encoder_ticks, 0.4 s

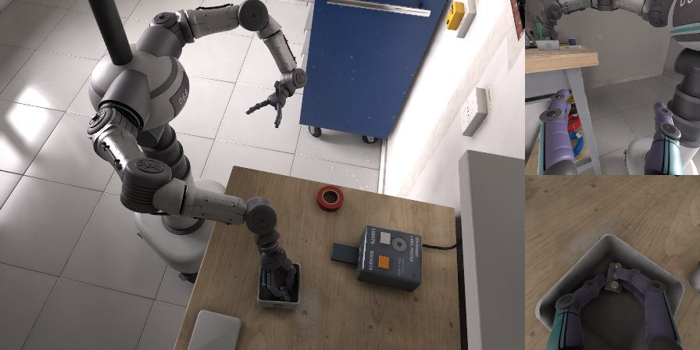R joints 121 45 37 69 77 58 -23, 474 -421 920, 43 -54 -73, -66 -74 16, 13, tips 0 -13 95, 8 8 95, -8 15 97. L joints 101 29 29 79 35 -80 -57, 318 72 866, -35 -93 -7, -93 35 -12, 83, tips 0 50 96, 8 -49 97, -8 -49 97. Torso joints 240. Camera 483 -676 1732, -12 54 -84, 97 22 0
3429,2559,2472,2839,2921,2703,1791,13,0,-13,95,8,8,95,-8,15,97,3197,2379,2379,2948,2441,1134,1399,83,0,50,96,8,-49,97,-8,-49,97,240

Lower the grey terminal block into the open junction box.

3429,2559,2472,2838,2921,2703,1790,20,0,-15,95,8,15,96,-8,18,97,3196,2379,2379,2948,2441,1134,1399,83,0,50,96,8,-49,97,-8,-49,97,240
